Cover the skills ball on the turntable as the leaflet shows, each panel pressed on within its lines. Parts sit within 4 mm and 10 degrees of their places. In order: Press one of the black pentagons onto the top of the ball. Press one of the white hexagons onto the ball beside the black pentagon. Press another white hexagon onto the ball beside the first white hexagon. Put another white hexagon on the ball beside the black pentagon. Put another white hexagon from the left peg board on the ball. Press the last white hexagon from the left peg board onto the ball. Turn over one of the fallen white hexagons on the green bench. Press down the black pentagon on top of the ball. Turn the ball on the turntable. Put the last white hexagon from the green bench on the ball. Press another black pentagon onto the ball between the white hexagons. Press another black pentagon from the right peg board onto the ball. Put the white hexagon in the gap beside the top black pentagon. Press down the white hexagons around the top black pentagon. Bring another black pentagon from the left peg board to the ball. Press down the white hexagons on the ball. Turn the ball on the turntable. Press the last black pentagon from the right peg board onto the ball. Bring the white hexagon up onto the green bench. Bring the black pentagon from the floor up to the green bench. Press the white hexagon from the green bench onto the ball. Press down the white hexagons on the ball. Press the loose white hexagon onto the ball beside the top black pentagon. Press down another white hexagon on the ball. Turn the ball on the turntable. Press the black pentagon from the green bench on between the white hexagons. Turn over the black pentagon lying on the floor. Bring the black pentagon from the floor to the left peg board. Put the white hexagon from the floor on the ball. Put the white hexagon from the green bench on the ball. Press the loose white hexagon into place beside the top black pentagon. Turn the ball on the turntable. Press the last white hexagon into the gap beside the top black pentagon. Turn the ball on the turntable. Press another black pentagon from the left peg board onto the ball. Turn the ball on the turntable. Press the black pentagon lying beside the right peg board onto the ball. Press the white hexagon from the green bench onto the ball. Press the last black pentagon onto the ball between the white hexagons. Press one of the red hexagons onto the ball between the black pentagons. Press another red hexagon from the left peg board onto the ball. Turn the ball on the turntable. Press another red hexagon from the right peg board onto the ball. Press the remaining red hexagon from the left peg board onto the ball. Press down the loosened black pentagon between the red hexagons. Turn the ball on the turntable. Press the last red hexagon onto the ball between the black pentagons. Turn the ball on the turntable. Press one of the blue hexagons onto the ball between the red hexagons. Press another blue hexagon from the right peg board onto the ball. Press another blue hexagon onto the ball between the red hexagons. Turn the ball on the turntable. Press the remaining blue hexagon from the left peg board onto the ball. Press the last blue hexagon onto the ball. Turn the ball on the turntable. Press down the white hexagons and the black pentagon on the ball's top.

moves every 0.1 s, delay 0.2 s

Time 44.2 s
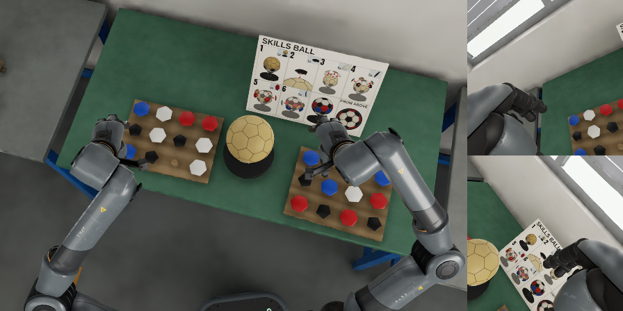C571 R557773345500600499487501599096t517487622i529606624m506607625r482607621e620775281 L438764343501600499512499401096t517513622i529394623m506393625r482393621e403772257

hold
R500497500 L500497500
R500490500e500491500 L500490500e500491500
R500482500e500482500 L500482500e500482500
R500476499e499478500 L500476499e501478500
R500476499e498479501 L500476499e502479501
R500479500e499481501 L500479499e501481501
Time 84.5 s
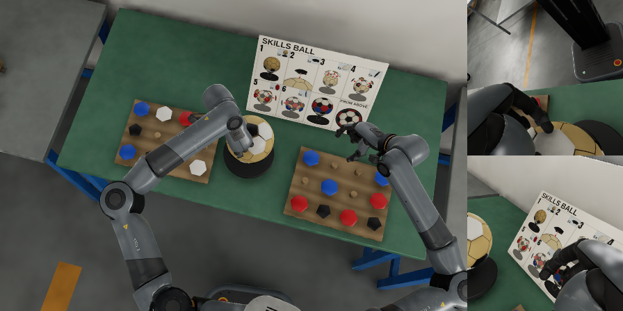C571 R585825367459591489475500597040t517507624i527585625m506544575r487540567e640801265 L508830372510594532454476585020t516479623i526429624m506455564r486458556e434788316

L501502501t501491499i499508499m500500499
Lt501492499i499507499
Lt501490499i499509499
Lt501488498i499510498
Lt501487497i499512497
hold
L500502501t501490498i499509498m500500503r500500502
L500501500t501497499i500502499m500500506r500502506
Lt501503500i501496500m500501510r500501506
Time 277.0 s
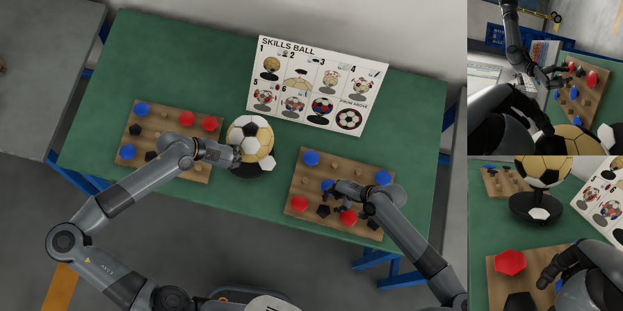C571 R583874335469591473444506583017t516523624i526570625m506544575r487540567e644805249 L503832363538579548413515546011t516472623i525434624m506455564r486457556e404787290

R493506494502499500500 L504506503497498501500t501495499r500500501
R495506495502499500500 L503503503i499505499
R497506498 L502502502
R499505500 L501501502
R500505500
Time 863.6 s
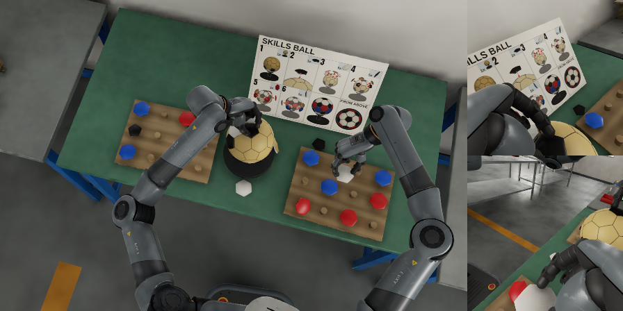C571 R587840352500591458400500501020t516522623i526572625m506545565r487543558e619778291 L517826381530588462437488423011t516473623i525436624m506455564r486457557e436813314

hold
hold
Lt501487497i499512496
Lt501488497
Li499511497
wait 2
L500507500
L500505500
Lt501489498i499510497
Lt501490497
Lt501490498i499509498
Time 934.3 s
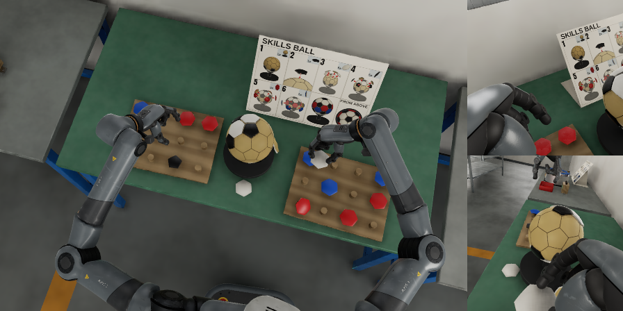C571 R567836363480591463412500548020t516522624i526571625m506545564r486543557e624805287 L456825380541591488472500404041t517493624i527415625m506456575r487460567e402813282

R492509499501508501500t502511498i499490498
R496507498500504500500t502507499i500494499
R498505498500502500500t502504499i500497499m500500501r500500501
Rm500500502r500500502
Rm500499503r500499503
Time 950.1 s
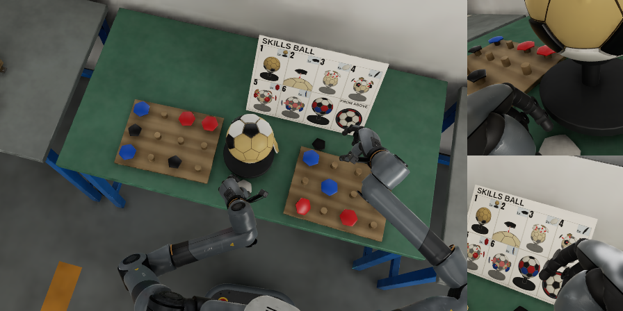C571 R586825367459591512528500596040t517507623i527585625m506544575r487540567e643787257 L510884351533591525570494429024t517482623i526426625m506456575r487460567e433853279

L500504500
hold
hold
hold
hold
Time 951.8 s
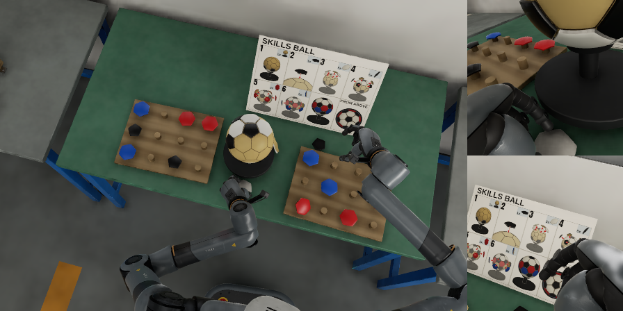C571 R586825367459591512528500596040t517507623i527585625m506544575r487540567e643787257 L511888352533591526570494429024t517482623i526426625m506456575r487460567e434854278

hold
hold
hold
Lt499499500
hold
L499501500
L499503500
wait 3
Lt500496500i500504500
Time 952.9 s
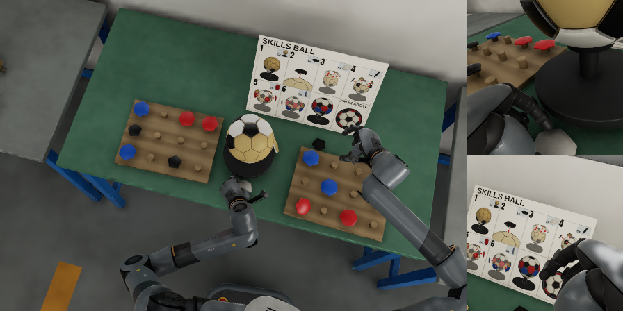C571 R586825367459591512528500596040t517507623i527585625m506544575r487540567e643787257 L511888352533591526570494429024t517482623i526426625m506456575r487460567e434854278

Li500505499m500500499r500500499
Lt501488498i499512497m500500497r500500497
Lt501481496i499518495
Lt501481496m500500497r500500497
Lm500500497r500500497
Lt501482496m500500497r500500497
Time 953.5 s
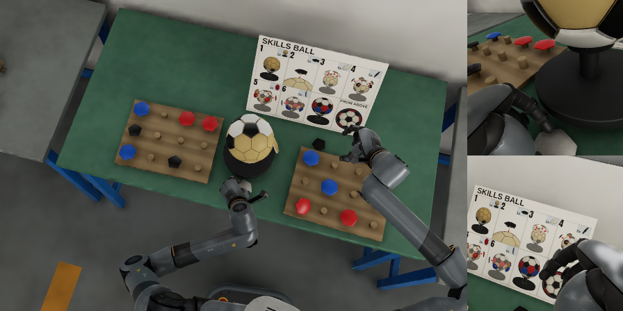C571 R586825367459591512528500596040t517507623i527585625m506544575r487540567e643787257 L511888352533591526570494429020t517479623i526429624m506456573r487460564e434854278

Lm500500497r500500497
Lm500500497r500500497
L500502500
L500500500m500500497r500499497
L500498500
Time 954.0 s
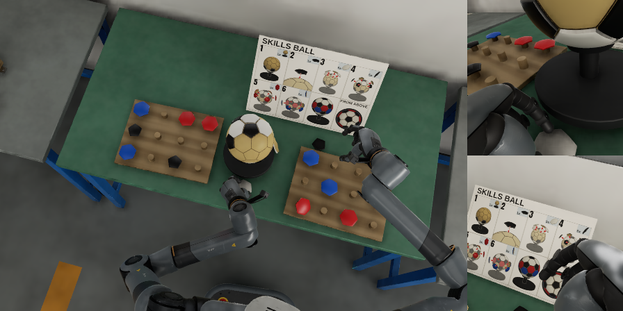C571 R586825367459591512528500596040t517507623i527585625m506544575r487540567e643787257 L511888352533591526570494429020t517479623i526429625m506456568r487460560e434854278

L499497499m500500497
L499495497t502486497i499514497r500499499
L499494494t502492499i499508499m500499498r500499499
L499493492t502493499i499507499r500499499
L499491492r500499499
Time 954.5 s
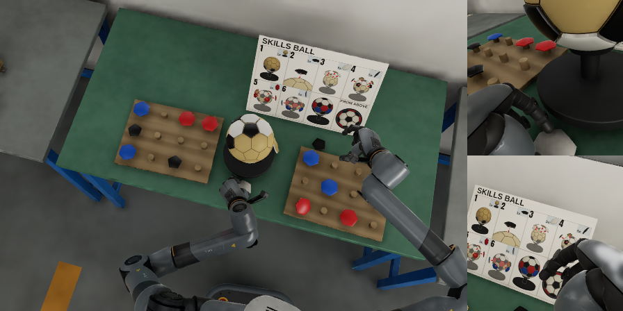C571 R586825367459591512528500596040t517507623i527585625m506544575r487540567e643787257 L511886351533591526570494429020t515479623i526429625m506456564r487458557e434854278

L499487492t502494499i500506498
L499482492
L499478492t501495499i500505499m500500501r500500501
L499474493t501493499i500506499e500497505
L499473494i500507499e500497507
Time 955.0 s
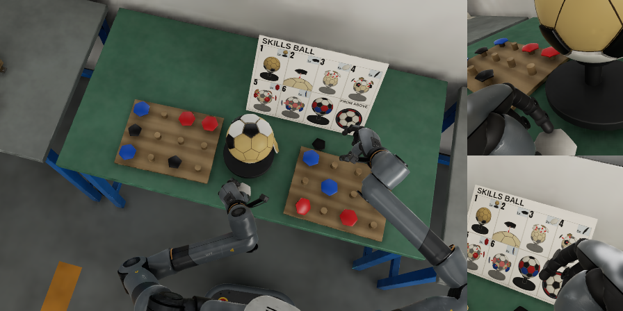C571 R586825367459591512528500596040t517507623i527585625m506544575r487540567e643787257 L510879346533591526570494429021t516479623i526429624m506455563r486457556e433854276

L499476495m500500499e502498506
L500481496e503499505
L500490498r500500499
hold
L500500500
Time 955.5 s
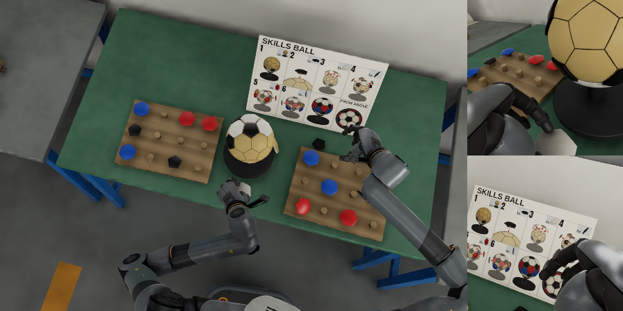C571 R586825367459591512528500596040t517507623i527585625m506544575r487540567e643787257 L510867344533591526570494429020t516479623i526429625m506455563r486457557e433853279

hold
L499499501
L495497503500502500500
L491495507500504500500
L485492512500507500500
L479488517501510500500
L472485522501512500500
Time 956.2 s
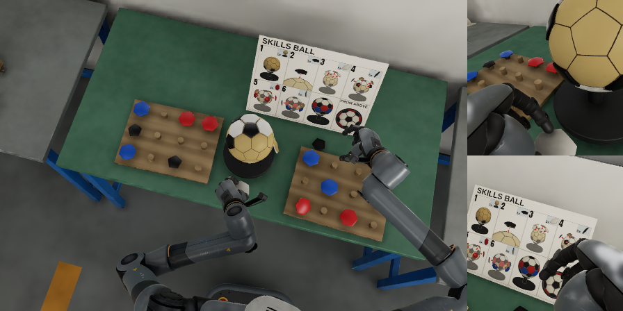C571 R586825367459591512528500596040t517507623i527585625m506544575r487540567e643787257 L508865345534591524568494427020t516479623i526429625m506455563r486457556e431852279

L467482527501513500500e468477495
L462480531501513500500e469473496
L460478533501512500500t501492499i499508498e472474495
L459479534501512500500t501490498i499510497
L459480535501512501500t501488498i499512497
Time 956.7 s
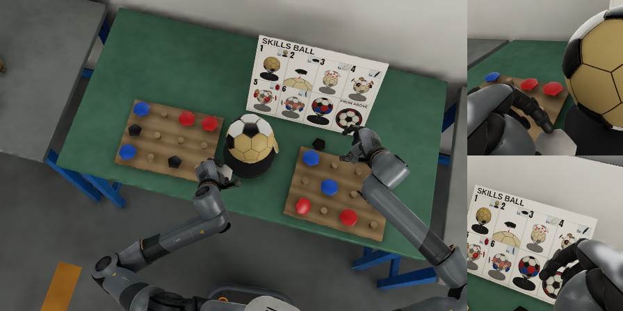C571 R586825367459591512528500596040t517507623i527585625m506544575r487540567e643787257 L492857358538591517550495414020t516479623i526429625m506455563r486457556e416841276

L459481536501512501500t502486497i499513497
L459482536502512500500t503483496i499515496
L459484537502513500500t503482496i499516495
L461487537501514500500t503483497i499516496
L467492533501514500500
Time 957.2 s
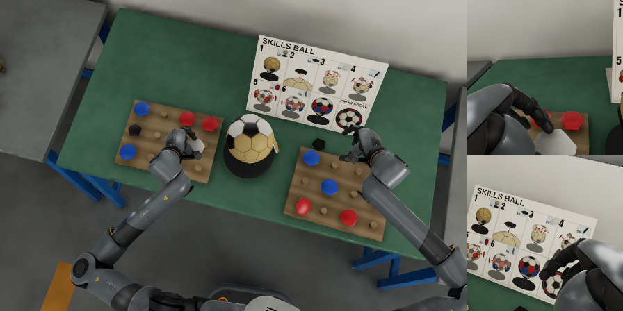C571 R586825367459591512528500596040t517507623i527585625m506544575r487540567e643787257 L470846377542590510528497404020t516479623i526429625m506455563r486457556e406829277

L475499526501513501500t503484497i499515496
L485506518501511501500t502486497i499513497
L494510512501509500500t502489497i499511497
L500511506501505500500t502491498i499509498
L502510502501502501500t502492498
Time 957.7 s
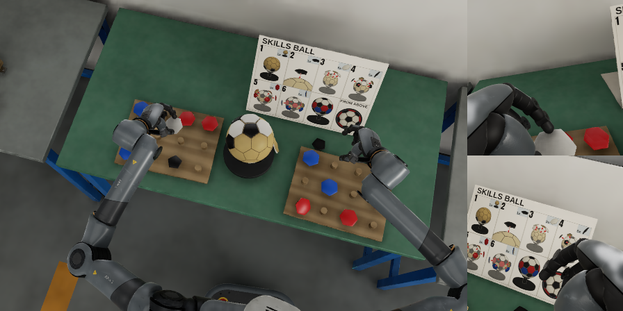C571 R586825367459591512528500596040t517507623i527585625m506544575r487540567e643787257 L454844393543590500503499400020t516478624i526429625m506455563r486457556e407822284

L502506500t502493499i500507498
Lt502495499i500505499
Lm500500501r500500501
Lt501493499i499507499
L501499500500501500500
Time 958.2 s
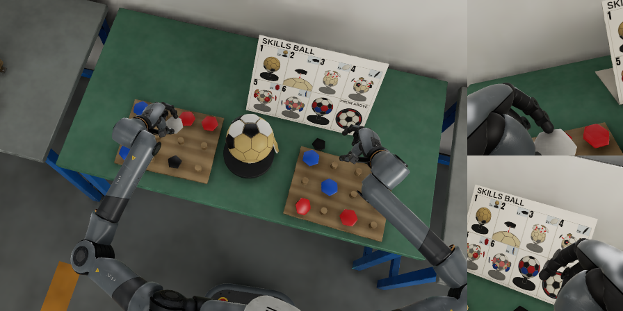C571 R586825367459591512528500596040t517507623i527585625m506544575r487540567e643787257 L454848395542591499498500400020t516479623i526429625m506455563r486457556e408824285

L504497499500502501500
L509493498501504503500m500500499
L515489497501508505500
L521486495501512507500
L530480493502514509500t501494499i499506498
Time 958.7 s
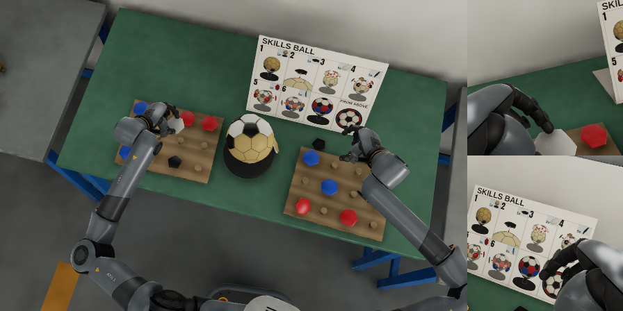C571 R585825367459591512528500596040t517507623i527585625m506544575r487540567e643787257 L456846394540591498494501400020t516479623i526429625m506455564r486457557e408823286

L538475491502516510500
L544472489502517510500m500500501
L548470488502517510500t501493499i499507499
L549470488502516510500
L550471487502516510500
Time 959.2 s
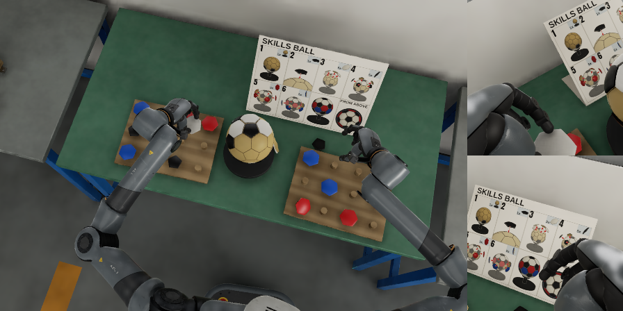C571 R585825367459591512528500596040t517507623i527585625m506544575r487540567e643787257 L474835390523597493467501406021t516479623i526429624m506455563r486457557e413818295

L550473486502516510500m500500499r500500499
L551474486503516509500
L552476485503517510500i499506498
L552480484502518511500t501494499
L551486484502520512500m500500501
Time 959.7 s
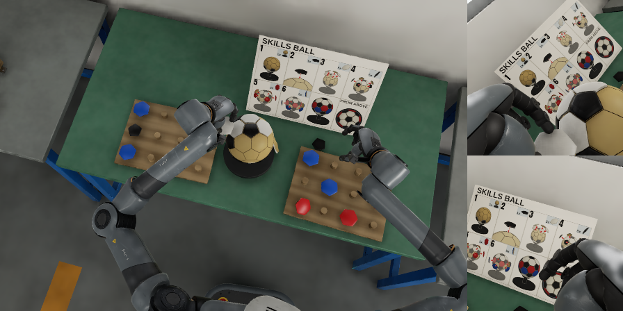C571 R586825367459591512528500596040t517507623i527585625m506544575r487540567e643787257 L500820382502600494440496420020t516479623i526429625m506455563r486457556e426810309

L547494484503520512500t501493499
L535504486503519511500
L522512489503516509500
L511518493502512507500m500500499
L504520495501509505500
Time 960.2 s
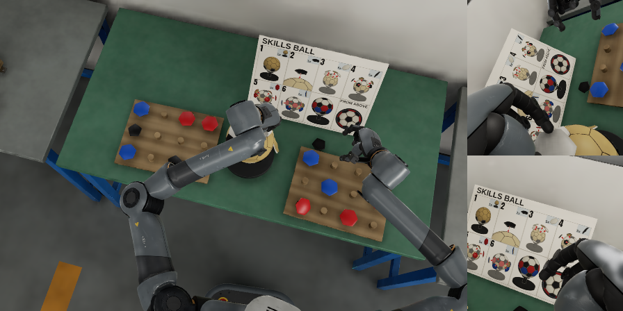C571 R586825367459591512528500596040t517507623i527585625m506544575r487540567e643787257 L525814374478598503417483446021t516479623i526429624m506455564r486457556e444802320

L500518497
L499512498500502500500
L498506499
L499502500500500500500
hold
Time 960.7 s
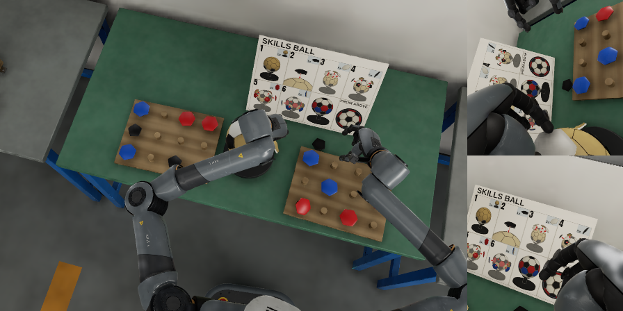C571 R586825367459591512528500596040t517507623i527585625m506544575r487540567e643787257 L528823372471595509412477458021t516479623i526429624m506455563r486457556e446804320

hold
L499504498501499501500
L498509496503498502500e494501498
L497512496503498502500
L498511498502499502500
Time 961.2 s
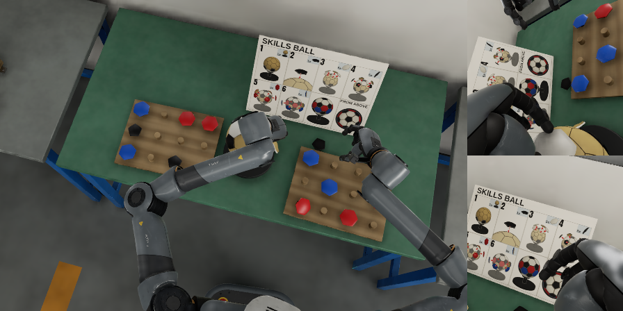C571 R586825367459591512528500596040t517507623i527585625m506544575r487540567e643787257 L527825371470595509413477457021t516479623i526429624m506455563r486457556e445805320

L498508500
L498505502
L498503502
L499502501
L499501501
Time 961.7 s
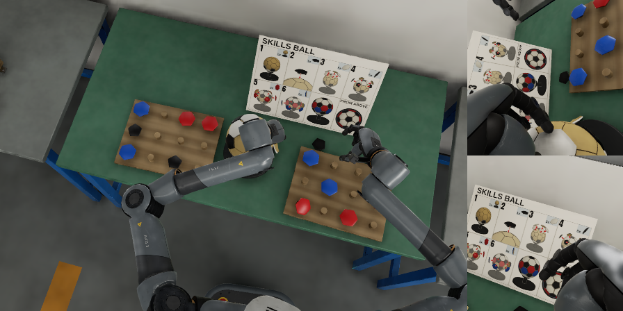C571 R586825367459591512528500596040t517507623i527585625m506544575r487540567e643787257 L526830371468594512414476455021t516479623i526429624m506455563r486457556e443806319

hold
Lt501492499i499508499
Li499507499
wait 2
L499501501t501493499
hold
Lt501492499
Lt501491498i499509498
Lt501489498i499510498
Lt502487497i499512497
L499501501501500500500
L500501500504501501500t501490498i499509498
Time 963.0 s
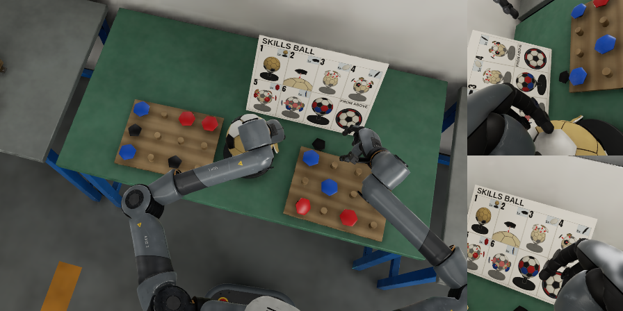C571 R586825367459591512528500596040t517507623i527585625m506544575r487540567e643787257 L526830371468594512414476455020t516479623i526429625m506455563r486457556e443807319

L500501499507502503500t501493499i499506499
L500501498510502503500t501495499i499504499m500500501r500500501
L500501498510502503500t501496500i500503500m500501502r500501502
L500501499506502502500t501497500i500502500m500501503r500501503
Lt501498500m500501504r500501503
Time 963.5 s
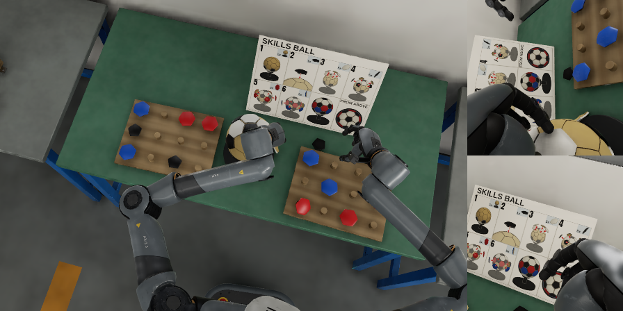C571 R586825367459591512528500596040t517507623i527585625m506544575r487540567e643787257 L526830371465591524413479455020t516479623i526429625m506455564r486457557e441807318

Lt501499500i500501500m500500504r500501503
Lm500500504r500501503
hold
Lt501500500i500500499m500500503r500500503
Li500499500m500500504r500501504
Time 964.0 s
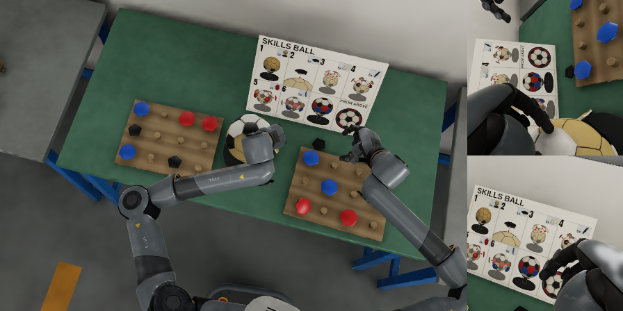C571 R586825367459591512528500596040t517507623i527585625m506544575r487540567e643787257 L526830371465590527413479455020t516479624i526429625m506456569r487459561e441807318

Lt500501500i500498500m500500504r500501504
Lm500500503r500500503
hold
Lt500501500i500498500m500500501r500500501
hold
L499502501
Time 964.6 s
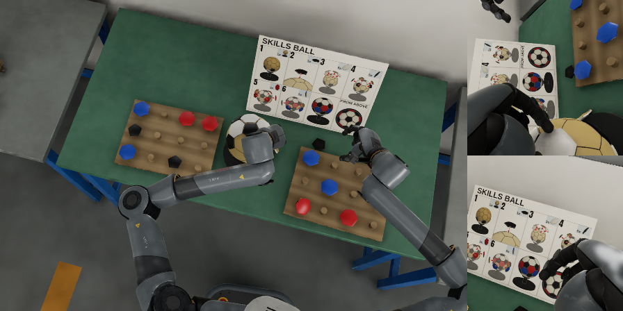C571 R586825367459591512528500596040t517507623i527585625m506544575r487540567e643787257 L526830371465590527413479455021t517480624i526428625m506456575r487460567e441807318

L499503501i500498501
L498504502
L498505503
L497505503
L497506503
Li500497500
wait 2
L497506503t501500500i501496501
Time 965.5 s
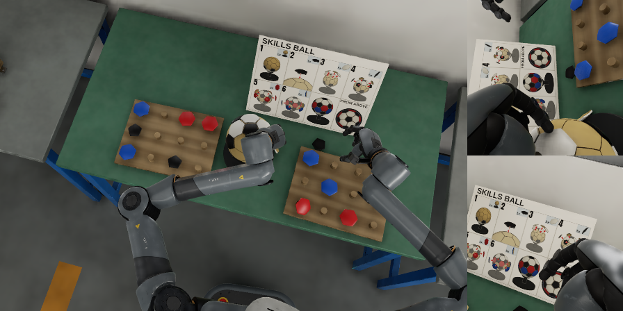C571 R586824366459591512528500596040t517507623i527585625m506544575r487540567e643787257 L526831371465590527413480455022t517481623i526428625m506456575r487460567e441807318

hold
L497506504
L497507504
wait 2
Lt500499501
L497505503i500495501
L498503502
L499502501
L500501501
L500500500
L500500499t500500499i500499500
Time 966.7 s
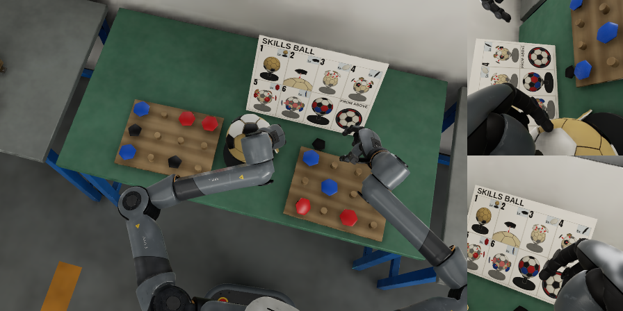C571 R586825367459591512528500596040t517507623i527585625m506544575r487540567e643787257 L526830371465590527413479455022t517480624i526426625m506456575r487460567e441807318

Li500501500
L500500500i500503499
Lt500501500
Li500504499
Rt500505500i500498500 Lt500499500i500502500r500500499
R498502501500499500500t500507500i499496500 L500499499t500499500m500500499
R496504502501497500500 L501497498
R494506503502495499500i499495500 L502496498t500501500m500500501r500500501
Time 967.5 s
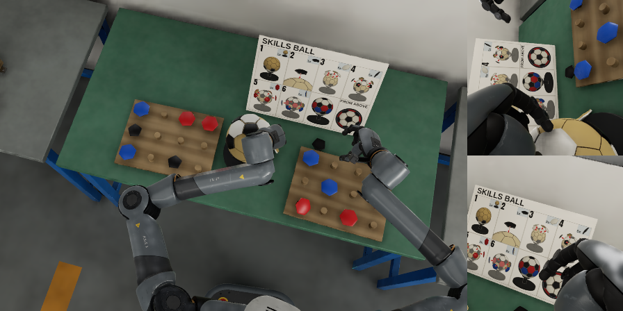C571 R586825367459591512528500596040t517508623i527585625m506544575r487540567e643787257 L526830371465590527413479455022t517480623i526427625m506456575r487460567e441807318

R492508504503493499500t500499500i500499500 L502495497t500501500m500500501r500500501
R491509504503493500500i500499500m500500499r500500499 L502495497
R494505502t500501500i500498500m500500499r500500501
Rt500501500r500500499
R500500500t501500500i500499500m500500501r500500501 L500499500
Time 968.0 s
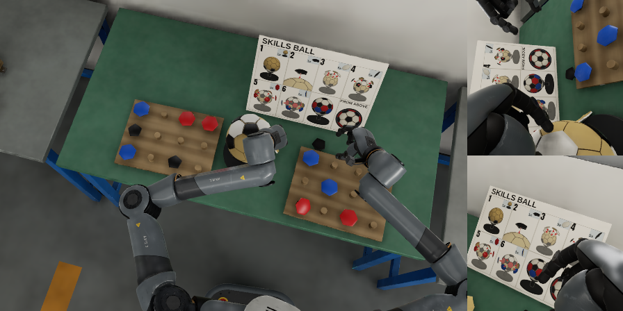C571 R582828369459590511518496598032t517513623i527580625m506544575r487540566e642789259 L527828369465590527413479455022t517480623i526427625m506456575r487460567e441806318

R499500500t500501500m500500501 L500499499
R498502501501498500500i500499500 L501498499
R496504502501496500500 L501496498
R493507503502495499500 L502493496
R490510505503493499500 L500489495499499499500
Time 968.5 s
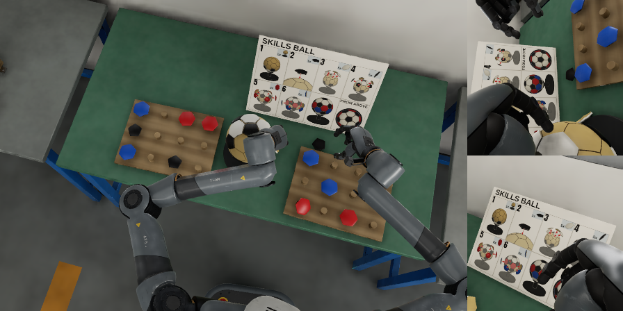C571 R581829369459590511516495599030t517514623i526578625m506544575r487540567e642790259 L527828369465590527413479455022t517480623i526427625m506456575r487460567e442806318

R486515507503491499500 L494483495496498496500
R481519509504490499500 L484480497493496492500t500504500i500496500
R479522510504490499500 L470480502491494490500t500509500i501490500
R477523511504490499500 L458482506490493489500t500512500i501488500
R477523511504491499500 L450486509489493488500t500509500
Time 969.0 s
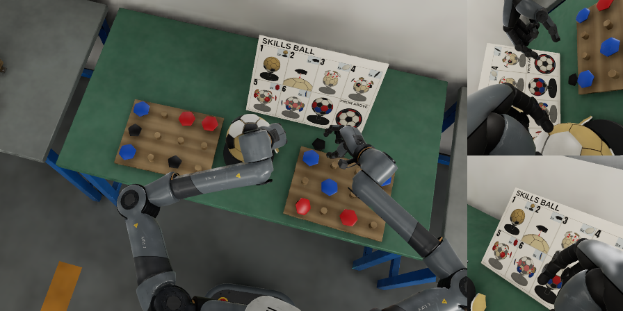C571 R575836372459590510501490599030t517515623i526577625m506544575r487540567e640795264 L525820367470593521413482454023t517481623i526427625m506456575r487460567e439805318

R477525510504491499500 L445490512489494488500
R478525510504492499500 L444493514490494489500
R479525510504492499500 L444496514491494490500
R479526510503492500500 L444499514491495491500
R479526509503492500500e485511517 L444502514491495490500
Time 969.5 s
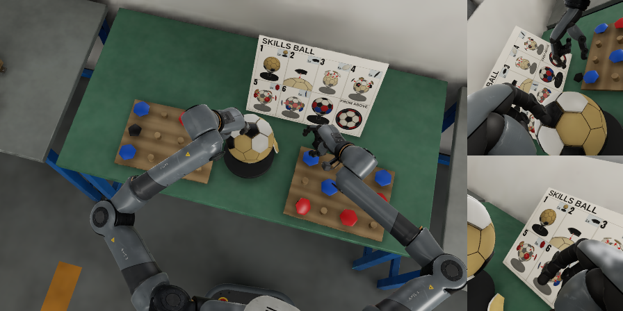C571 R562849378459591509483483597030t517515623i526577625m506544575r487540567e634804273 L498813372490600500416491446040t517492624i527415625m506456575r487460567e422806308

R479526509504491499500 L444505514490494490500
R480525508504491499500 L446509513490493489500
R483524506504492499500 L453513511490493489500
R486522505503493499500 L462516508490494490500
R490518504502495500500 L474517504491495491500
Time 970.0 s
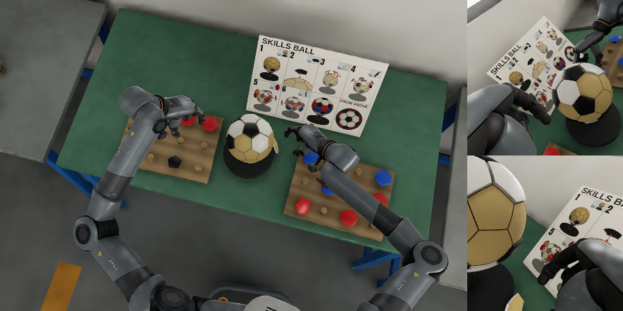C571 R550863383458591507467477592030t517515623i526577625m506544575r487540567e626811282 L468815379511598482422498438040t517493623i527415625m506456575r487460567e413807300

R493514503502496500500 L485516501493496492500
R495510501 L494514498496497496500
R497505500 L500510497498498499500
L501505498
R500500500 L501501499500500500500
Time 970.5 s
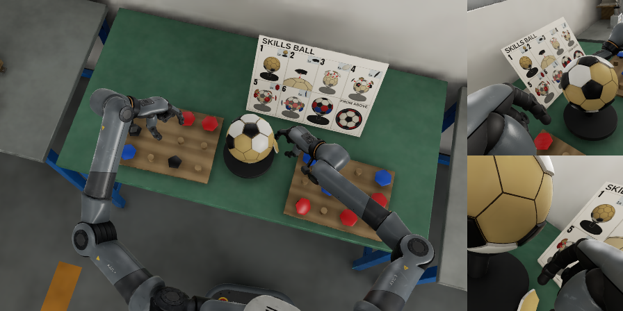C571 R545873385459591507459474587030t517515623i526577625m506544575r487540567e621814286 L456824380529591470427500431040t517493623i527415625m506456575r487460567e412811297

hold
R500500500 L500500500
R499500499
R494499495
R490500492
